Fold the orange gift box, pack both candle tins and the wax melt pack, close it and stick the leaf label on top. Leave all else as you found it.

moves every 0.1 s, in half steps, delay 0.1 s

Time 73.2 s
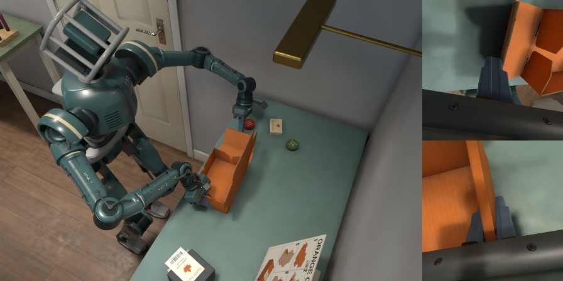C552 R492814415548585479460499408010e415750375 L526797497492590458462458418000e482758576

L487462461499500497500
L485464457498500496500
L484468454498500496500
L484474454498502496510
L486486458498502496509
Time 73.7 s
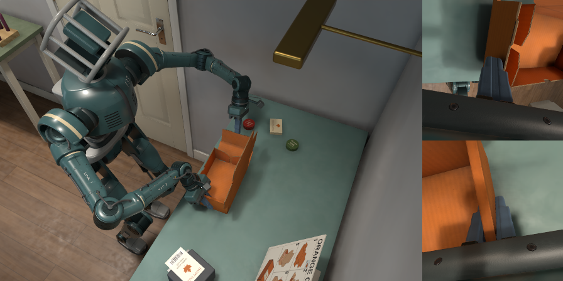C552 R492814415547585479460499408010e415750375 L521787486495590457460458418001e485758570

L490496467498500496520
L492500471498500496500
L493504474498500496523
L493506477
L496510481501500498521
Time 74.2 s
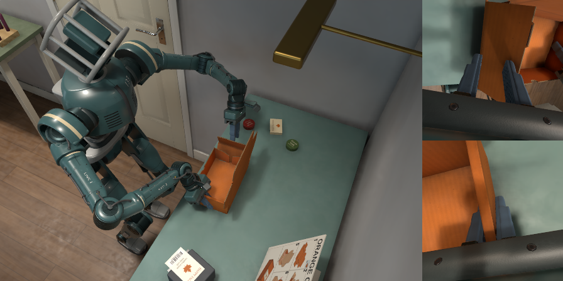C552 R492814415547585479460499408010e415750375 L518787478498589455459458419040e487760566

L498514485
L499516487500500500536
L499516487
L499514487
L500510493
